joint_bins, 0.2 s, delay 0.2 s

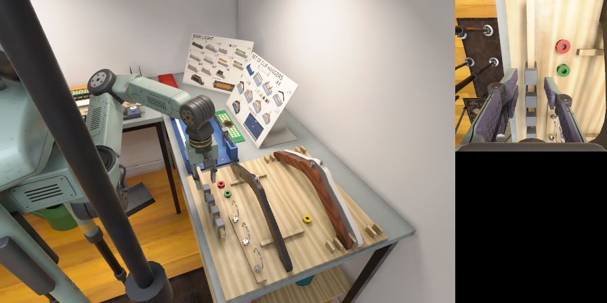R joints -84 109 66 139 60 91 34, 506 40 106, 0 1 -100, 100 -5 0, 38. Torso joints 603. Base. Camera 376 -520 681, 27 73 -63, 93 -37 -3

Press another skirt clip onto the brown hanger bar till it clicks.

128 126 133 131 133 125 127 81 128 128 128 128
